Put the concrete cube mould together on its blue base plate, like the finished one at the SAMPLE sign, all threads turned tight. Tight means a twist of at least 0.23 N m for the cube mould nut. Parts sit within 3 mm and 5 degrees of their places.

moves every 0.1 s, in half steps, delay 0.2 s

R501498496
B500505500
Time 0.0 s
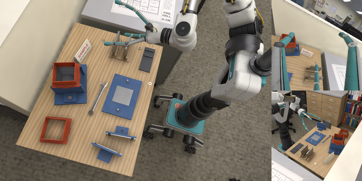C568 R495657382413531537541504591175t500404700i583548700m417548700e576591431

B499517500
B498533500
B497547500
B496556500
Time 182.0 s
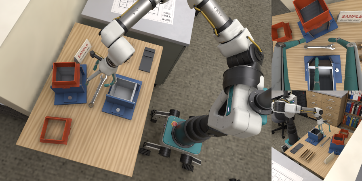C568 R470711345457590500572535560093t500450700i546526700m452528700e559615406

R501514496482542491500t500512470i490494478m510494482
R499514496481542487500t500511479i490494473m510494472
R497514497484542486500t500504489i491495481m509495476
R497514497485540482500t500503498i498499490m507496486
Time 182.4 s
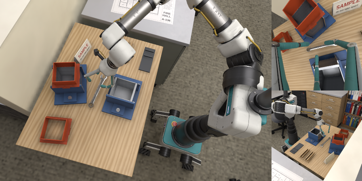C568 R470714345457590499584541536058t500467678i531518687m467519691e558616406

R497512497486540480500t500502499i498499497m503499495
R497510497488540479500t500501500m501499499
R497510497489540477500t500502499i495497499m504498499
R495510496492540476500t500501500i499499500m501499500
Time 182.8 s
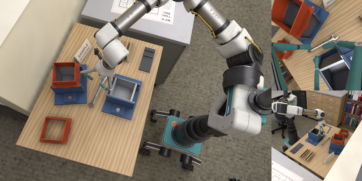C568 R470717345466594500593534511041t500473668i524514667m477513668e555619404

R494510498492538474500t500503499i498499499m502499499
R494512498495538473500t500500501i501501501m499501501
R496516499497536473500
R497538497499530478500e469532463
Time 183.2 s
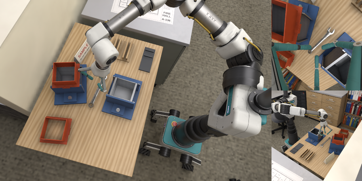C568 R470719345480598501597520487036t500475667i521512667m479512667e550623399

R499564496499520485500e470542470
R501576498501510492500
R501572498
R501546498
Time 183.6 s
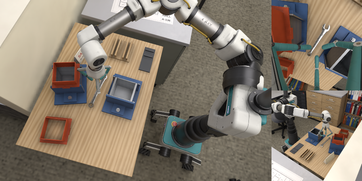C568 R470725345494600502595507469038t500475668i522513668m478513668e545628393

hold
R503506499
hold
hold
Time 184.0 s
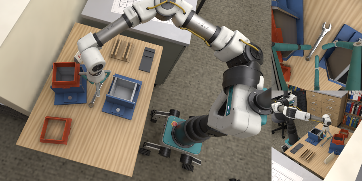C568 R470735345495600502594505468038t500475668i522513668m478513668e543633392

hold
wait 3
R503524499
R503550499
R504576499
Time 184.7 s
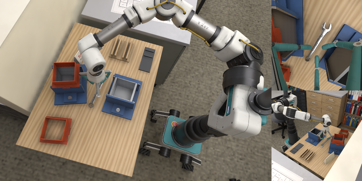C568 R470735345495600502594505468038t500475668i522513668m478513668e543633392

R501582498
R503574499
R501558498
R501534498
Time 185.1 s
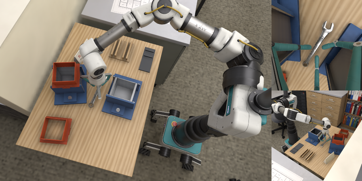C568 R470745345496600502594505468038t500475668i522513668m478513668e542639392

hold
Rt500503500i498499501m502498501
R503506499500500500500t500505500i493496501m504497501
Rt500505500i492495501
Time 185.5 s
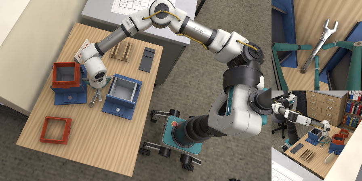C568 R470752345495600502594505467037t500475668i522513667m479513667e541643391

Rt500505500i496498501m504498501
Rt500505500i497498501m504498501
Rt500501500m504498501
Rt500503498i496497498m503498498
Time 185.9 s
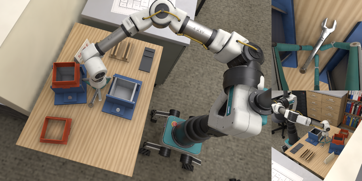C568 R470752345495600502594505467025t500480667i515509667m483510667e541643391

Rt500506496i492495496m506496496
Rt500510494i489493494m509494494
Ri491494495
Rt500510496i493493496m506494497
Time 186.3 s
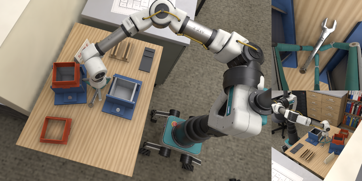C568 R470753345495600502594505467020t500481666i512508666m487509665e541644391

Ri494494497m505495498
hold
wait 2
R503484497
R503460497
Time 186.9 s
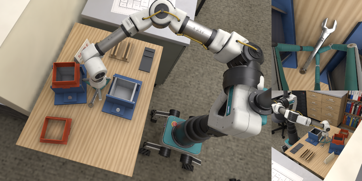C568 R470753345495600502594505467013t500482665i506508664m492508664e541644391

R503424497
R503396499t500507498i497494498m503495498
R501378498500498500500t500509497i496494498
R503376499499492497500m504495498e513440505
